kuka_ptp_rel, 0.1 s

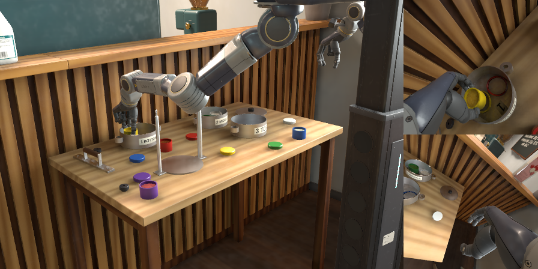R joints 77 42 -54 125 45 -103 10, 401 -318 256, 0 0 -100, 100 0 0, 53, tips 15 13 124, 24 81 125, 6 81 125, -10 40 66, -22 39 59. L joints 51 55 -60 46 55 -49 -17, 630 444 60, 0 1 -100, -100 1 0, 45, tips 14 -18 124, 24 -78 125, 6 -77 125, -10 -42 56, -22 -41 51. Torso joints 621. Base. Camera -805 948 579, 82 -46 -34, -50 -87 -2

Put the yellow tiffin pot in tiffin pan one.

R: GRIP(52.7)
L: PTP_REL {A1 -0.32, A2 -0.38, A3 0.13, A4 -0.78, A5 0.11, A6 0.72, A7 -0.56}
L: GRIP(30.1)
